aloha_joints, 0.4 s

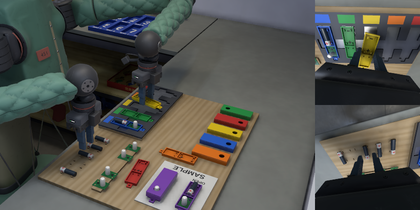R joints 100 82 -90 132 -83 96 -123, 530 -418 883, 0 1 -100, 12 99 1, 28. L joints 103 20 -94 112 101 -85 72, 609 -113 890, 0 0 -100, 33 94 0, 35. Torso joints 471. Camera 1011 -1268 1579, -26 83 -50, 95 32 4
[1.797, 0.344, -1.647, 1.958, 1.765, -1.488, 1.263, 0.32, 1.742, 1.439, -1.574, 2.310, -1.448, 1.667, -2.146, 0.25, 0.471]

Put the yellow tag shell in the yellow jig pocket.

[1.789, 0.361, -1.672, 1.995, 1.744, -1.464, 1.493, 0.27, 1.732, 1.446, -1.579, 2.310, -1.460, 1.660, -2.154, 0.25, 0.471]
